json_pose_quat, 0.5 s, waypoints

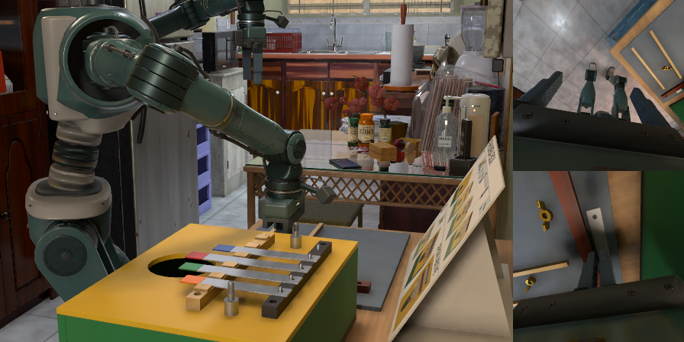R 340 -381 63, 0 0 -100, -53 -85 0, 6. L 395 133 349, 0 0 -100, 0 -100 0, 110. Base. Camera 36 -1523 498, 21 95 -22, 98 -22 -1
{"right": {"position": [0.340, -0.381, 0.063], "rotation": [0.000, -0.962, 0.273, -0.001], "gripper": 0.006}, "left": {"position": [0.395, 0.133, 0.349], "rotation": [0.000, 1.000, 0.001, 0.000], "gripper": 0.110}, "base": [0.000, 0.000, 0.000]}

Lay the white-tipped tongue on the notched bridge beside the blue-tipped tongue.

{"right": {"position": [0.337, -0.385, 0.026], "rotation": [0.000, -0.963, 0.269, 0.000], "gripper": 0.034}}
